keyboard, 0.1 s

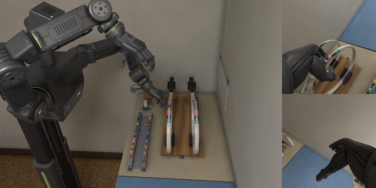R -42 374 721, 0 100 0, 98 0 -22, 81, tips 13 -10 103, 18 89 104, 3 90 105, -11 90 102, -24 88 86. L 23 791 1044, 4 100 1, -90 3 44, 16, tips 14 -20 90, 14 -59 92, 5 -37 62, -8 -34 55, -18 -33 50. Base. Camera 1097, -4 56 83, 100 8 0

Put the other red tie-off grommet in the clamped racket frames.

R> s1 L> a10 f17 s14 k1 e1
